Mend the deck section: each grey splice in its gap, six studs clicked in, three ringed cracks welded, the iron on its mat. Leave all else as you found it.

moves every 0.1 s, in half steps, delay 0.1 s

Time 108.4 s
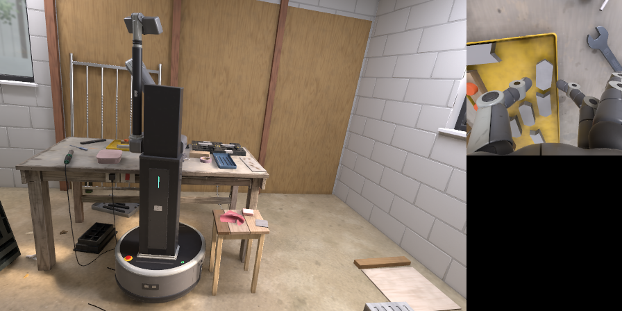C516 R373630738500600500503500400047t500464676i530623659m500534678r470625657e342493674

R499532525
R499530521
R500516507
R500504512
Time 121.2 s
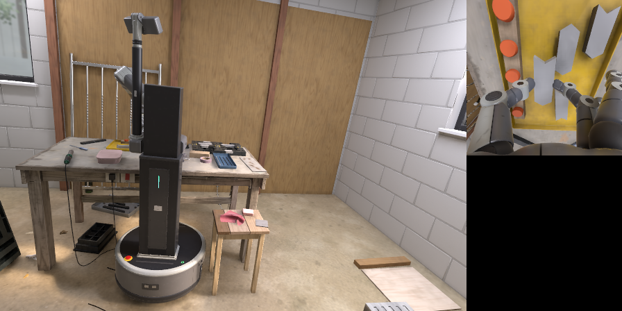C516 R323627757500600500522500402032t500470675i530615664m500526678r470615665e327508672

R600490517498452499500t500513496i500492505m500479493r500492505
R604498517500450500500t500512496i500492505m500481493
R604500517500450500500t500511497i500492505m500482494r500493504
R606498518500450500500t500510497i500492505m500483494r500494503
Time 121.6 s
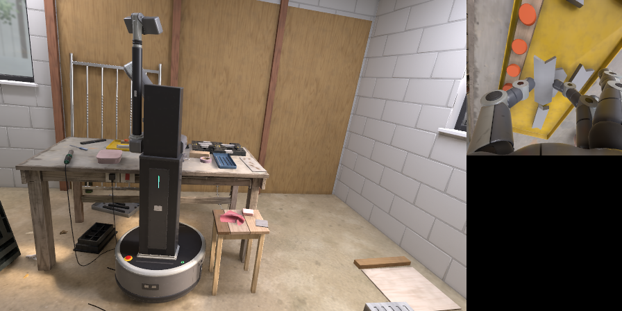C516 R344624761500600500555500416032t500470675i530606671m500526678r470606671e340498680

R604498517500450500500i500494503
R604498517501450498500m500484495r500496502
R604498517499450497500r500496502
R602498518498448499500i500498500r500496502
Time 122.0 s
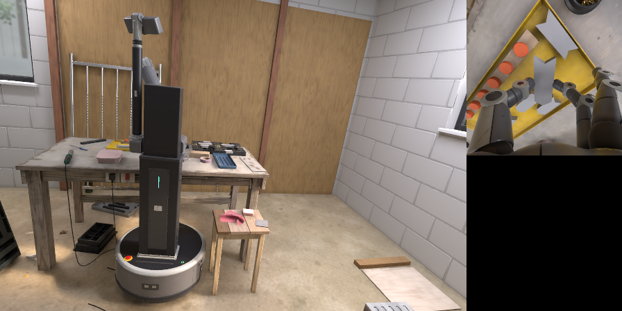C516 R367624764500600500583500444032t500470675i530598675m500526678r470600674e354491690

R604498517500448500500i500498501
R604498517500450500500
R603498516500450500500
R604498517500450500500
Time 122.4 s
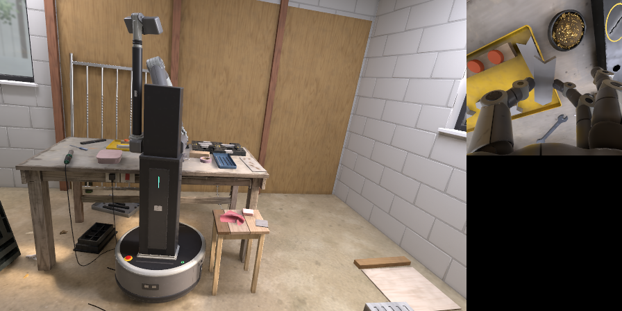C516 R390624768500600500598500480032t500470675i530596676m500526678r470596676e368488698

R604498517500450500500
R604498517500450500500
R604500517501450498500
R604500517501450498500
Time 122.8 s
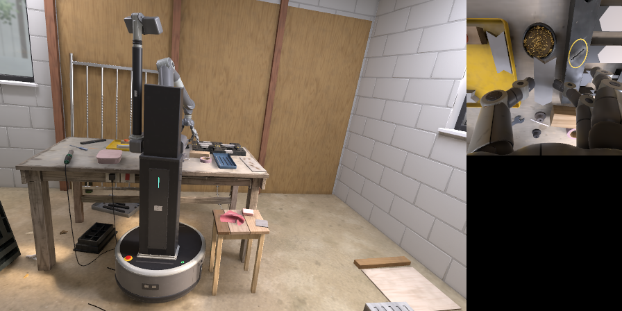C516 R413624772500600499598500519032t500470675i530595676m500526678r470596676e383488706

R604500517500450500500
R603498519500448500500
R604498517500448500500
R604500517500450500500e563518524
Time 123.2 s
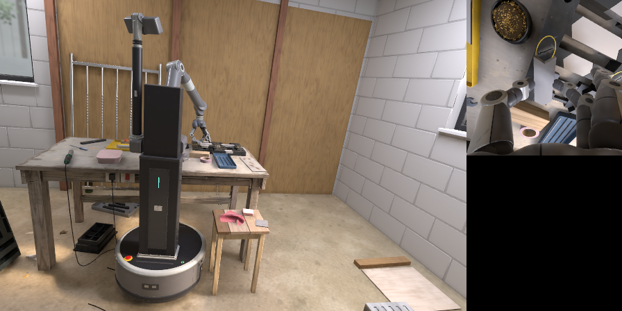C516 R437624775500600499583500556032t500470675i530595676m500526678r470596676e397490712

R604500517503450499500e561520523
R604500517502450501500e566522519
R604498517500450500500e571524515
R604500517501450498500e572526513
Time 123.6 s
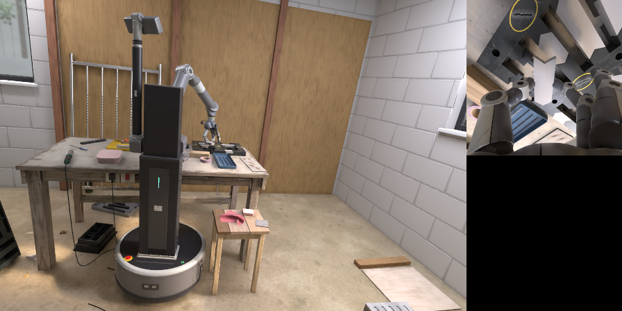C516 R460624779500600500555501583032t500470675i530595676m500526678r470596676e412495717

R603500516501450498500e570530512
R604498517500448500500
R603498519502450501500
R603500516503450499500
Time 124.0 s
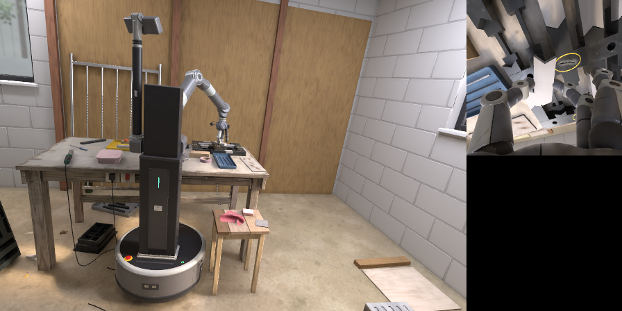C516 R483624782500600499519501598032t500470675i530595676m500526678r470596676e428502720

R597504515501452498500
R570520512501466498500
R541536509503480499500
R518526504
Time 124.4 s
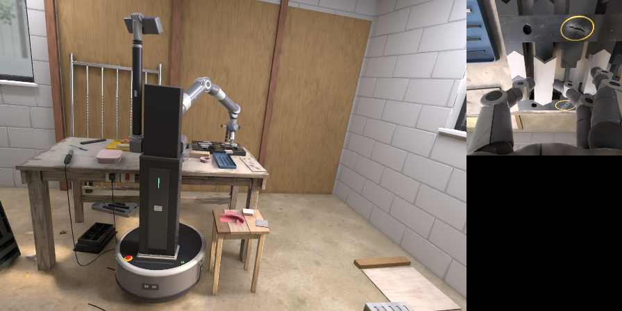C516 R503626786500600499485501599032t500470675i530595676m500526678r470596676e443512721

R504508500501498498500
hold
hold
hold
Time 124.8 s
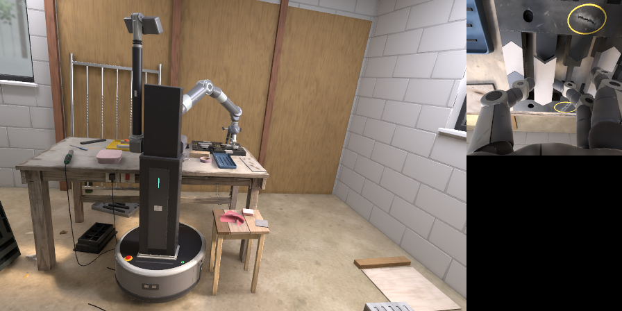C516 R506629786500600500481500598032t500470675i530595676m500526678r470596676e445515722

hold
hold
R500504500500502496500
R501508503501502494500
R496510502502502492500
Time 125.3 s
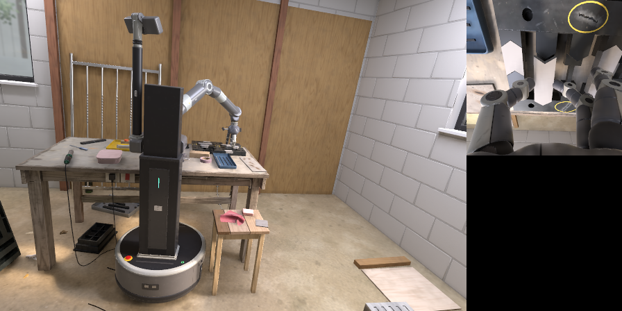C516 R506630786502600500482500598032t500470675i530595676m500526678r470596676e445515722

R496508500502500489500
R494504499502500492500
R494502499
R498504499498500503500
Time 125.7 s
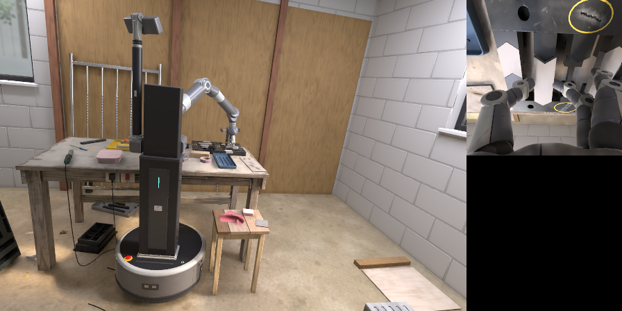C516 R505631786508600502482500598032t500470675i530595676m500526678r470596676e442513722

R502506501496500510500
R504510500498500511500
R504512500500500507500
R502514501
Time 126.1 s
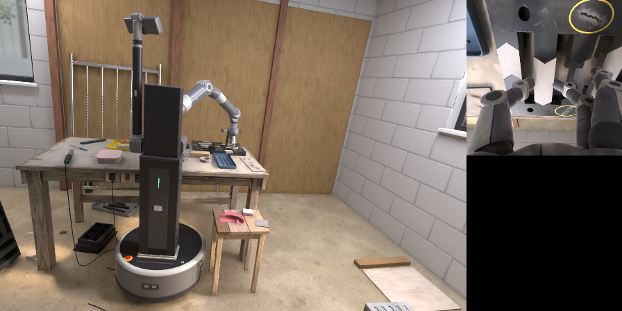C516 R505633786502600500482500598032t500470675i530595676m500526678r470596676e445516723

R500514500499500502500
R501508498
hold
hold
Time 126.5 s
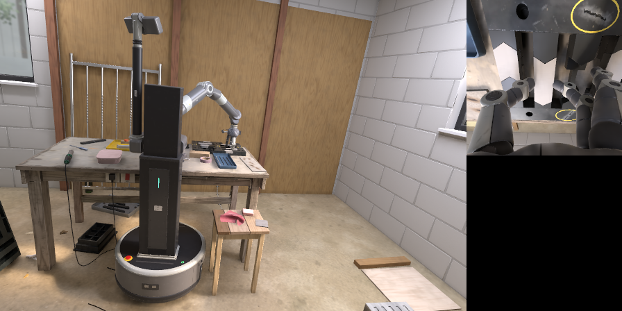C516 R505636786501600500482500598032t500470675i530595676m500526678r470596676e446518723

R500500500
Rt500507498i500499500m500488497r500499500
Rt500502499i500499500m500496499
Rt500499500i500501500m500501500r500501500
Rt500498500i500501500m500502500r500501500
Rt500497500m500503500
R500498500t500497500m500503500
R500492500t500497500
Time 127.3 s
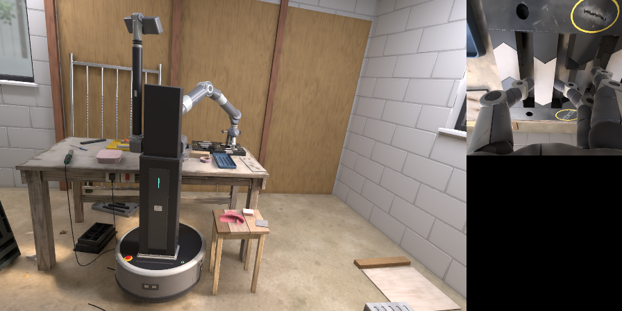C516 R505636786501600500482500598037t500468675i530596676m500528678r470596676e446518723

R497462498t500497500
R486434496
R451442489t500500501i500512493m500502500r500512494
R414472480i500520488r500517490
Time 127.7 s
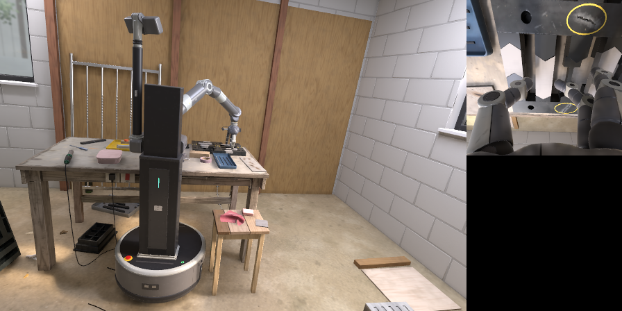C516 R504628786501600500482500598042t500465675i530596676m500531678r470596676e444513721

R396492479i500520487r500516490
R395496476i500516489r500511492
R395498476i500511491r500512491
R395500476i500508493r500511491e442460481
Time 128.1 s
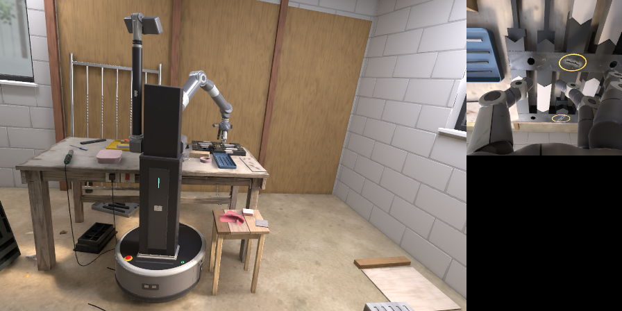C516 R483624781501600501482500598043t500466676i530616664m500532678r470613666e432500716

R395500476i500505496e443464482
R395500476e448468478
R395500476i500501499r500504496e449470476
R395500476e452474475
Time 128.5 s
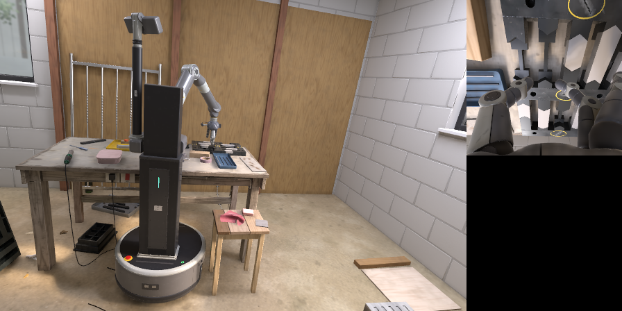C516 R460624776501600501482500598043t500466676i530625657m500532678r470621660e419492711

R395498476e455474475
R395500476499498502500i500501499e455478475
R395500476
R395500476
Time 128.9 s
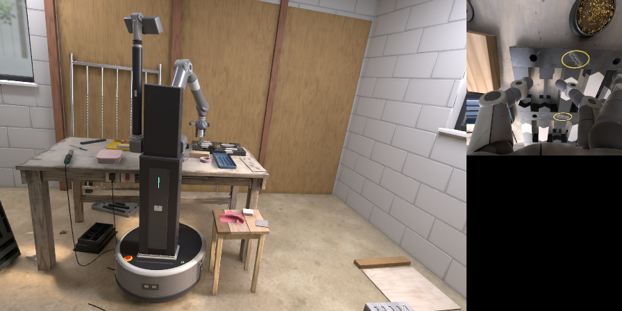C516 R437624771501600501482500598043t500466676i530624657m500532678r470621660e408486706

R395498476
R396500474
R396500474
R395500476
